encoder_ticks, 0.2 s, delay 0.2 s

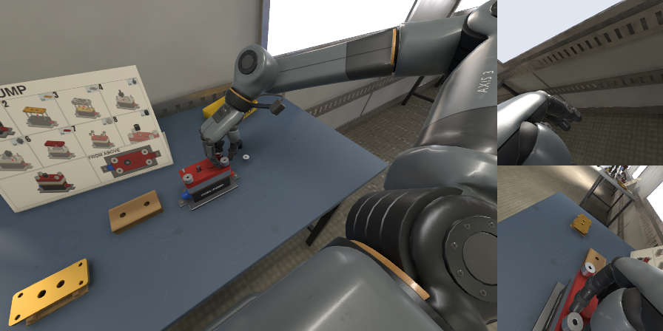R joints 117 92 -125 115 -35 53 107, 436 -160 940, -1 0 -100, 4 100 0, 9, tips 17 28 124, 25 63 125, 6 44 75, -13 40 66. L joints -35 59 64 135 61 -101 45, 313 567 1011, 0 1 -100, -70 -71 -1, 96, tips 17 13 122, 29 -106 123, 6 -107 125, -18 -107 121. Torso joints 532. Base. Camera 117 -41 1285, 57 -35 -74, -52 -85 0
3381,3098,623,3357,1653,2648,3260,9,17,28,124,25,63,125,6,44,75,-13,40,66,1646,2724,2781,3579,2737,899,2555,96,17,13,122,29,-106,123,6,-107,125,-18,-107,121,532,0,0,2048

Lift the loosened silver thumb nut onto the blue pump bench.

3341,3038,661,3299,1698,2745,3103,0,19,54,115,23,38,114,6,44,70,-13,40,62,1646,2726,2778,3577,2736,900,2556,96,17,13,122,29,-106,123,6,-107,125,-18,-107,121,532,0,0,2048
